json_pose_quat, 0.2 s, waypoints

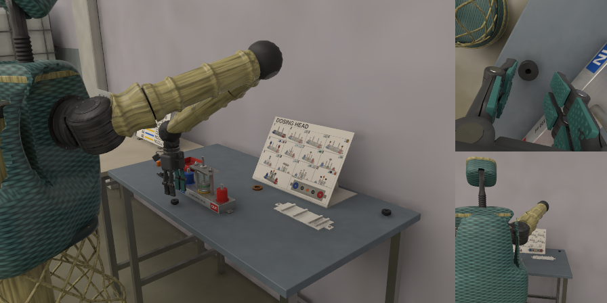R 489 -143 66, 0 -1 -100, 99 -15 0, 46. Base. Camera -678 -1042 668, 83 47 -30, 48 -88 -4
{"arm": {"position": [0.489, -0.143, 0.066], "rotation": [0.004, 0.757, 0.654, -0.005], "gripper": 0.046}, "base": [0.000, 0.000, 0.000]}

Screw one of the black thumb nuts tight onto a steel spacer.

{"arm": {"position": [0.489, -0.142, 0.058], "rotation": [0.004, 0.754, 0.657, -0.005]}}
